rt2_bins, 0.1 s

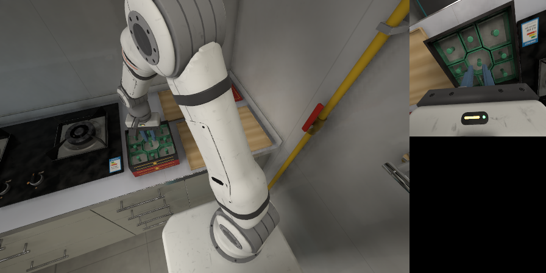R 471 192 102, 0 1 -100, 26 96 1, 20. Base. Camera -7 126 688, 57 -19 -80, -32 -95 0

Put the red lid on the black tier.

0 138 113 130 128 128 124 208 128 128 128
